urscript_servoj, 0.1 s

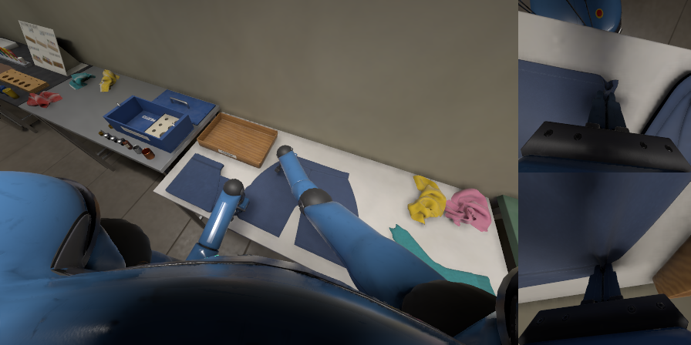R joints -21 40 35 -27 -48 49, 726 -52 21, 56 -15 -82, 26 97 0, 7. L joints -11 -9 110 0 -101 -3, 372 157 15, 1 0 -100, 25 97 0, 8. Torso joints 712. Base. Head 10 58. Camera 97 12 824, 52 9 -85, 17 -99 0
servoj([-0.3597, 0.6990, 0.6045, -0.4670, -0.8378, 0.8573]) # right
rq_move(237) # right
servoj([-0.1993, -0.1595, 1.9259, -0.0008, -1.7610, -0.0562]) # left
rq_move(235) # left
set_torso([0.712])
set_base([0.000, 0.000, 0.0000])
set_head([0.1732, 1.0120])

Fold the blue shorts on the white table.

servoj([-0.3514, 0.6966, 0.6040, -0.4642, -0.8359, 0.8495]) # right
rq_move(236) # right
servoj([-0.2109, -0.1589, 1.9166, -0.0001, -1.7569, -0.0453]) # left
rq_move(234) # left
set_base([0.000, 0.000, -0.0002])
